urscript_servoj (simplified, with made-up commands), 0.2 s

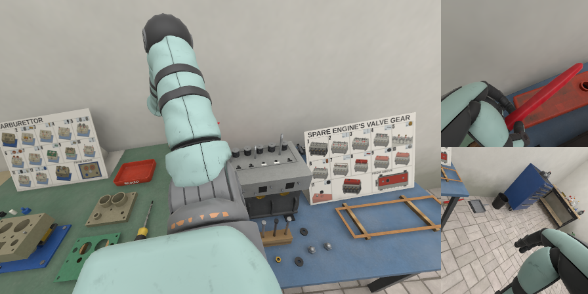R joints 120 106 -104 124 106 -62 50, 456 -326 1073, 0 0 -100, 98 21 0, 81, tips 13 -10 103, 18 89 104, 3 90 105. L joints 15 132 -118 93 36 60 124, 31 675 953, 43 -46 -77, -4 -87 50, 4, tips 15 -27 90, 15 -49 90, 5 -38 52. Torso joints 230. Base. Head 80 39. Camera 80 86 1364, 5 77 -64, 97 -18 -14
right: servoj([2.0890, 1.8462, -1.8154, 2.1664, 1.8431, -1.0860, 0.8729])
right: rq_move(0)
right: set_thumb([0.013, -0.010, 0.103])
right: set_index([0.018, 0.089, 0.104])
right: set_middle([0.003, 0.090, 0.105])
left: servoj([0.2595, 2.3115, -2.0674, 1.6263, 0.6367, 1.0414, 2.1640])
left: rq_move(243)
left: set_thumb([0.015, -0.027, 0.090])
left: set_index([0.015, -0.049, 0.090])
left: set_middle([0.005, -0.038, 0.052])
set_torso([0.230])
set_base([0.000, 0.000, 0.0000])
set_head([1.3887, 0.6734])

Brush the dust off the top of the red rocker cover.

right: servoj([2.0873, 1.8449, -1.8167, 2.1658, 1.8405, -1.0836, 0.8731])
right: set_middle([0.003, 0.089, 0.105])
left: servoj([0.2617, 2.3122, -2.0757, 1.6213, 0.6277, 1.0411, 2.1670])
left: rq_move(255)
left: set_thumb([0.018, -0.046, 0.079])
left: set_index([0.019, -0.033, 0.079])
set_base([0.000, 0.000, -0.0001])
